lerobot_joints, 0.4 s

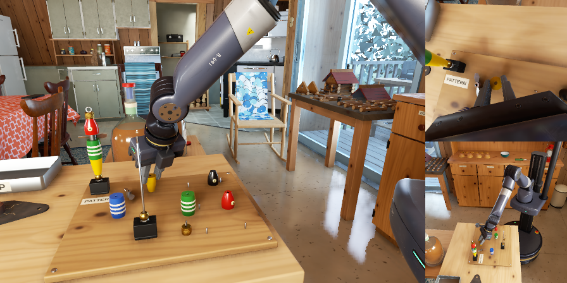R joints 1 58 75 143 -27 63, 667 -75 41, 40 -28 -87, -57 -82 0, 24. Torso joints 507. Camera 355 448 320, 27 -91 -31, -96 -29 0
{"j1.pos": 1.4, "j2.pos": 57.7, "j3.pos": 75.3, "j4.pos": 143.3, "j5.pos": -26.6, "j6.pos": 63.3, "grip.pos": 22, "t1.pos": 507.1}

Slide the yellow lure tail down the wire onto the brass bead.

{"j1.pos": 0.3, "j2.pos": 51.4, "j3.pos": 77.8, "j4.pos": 146.4, "j5.pos": -30.5, "j6.pos": 60.9, "grip.pos": 0, "t1.pos": 507.2}
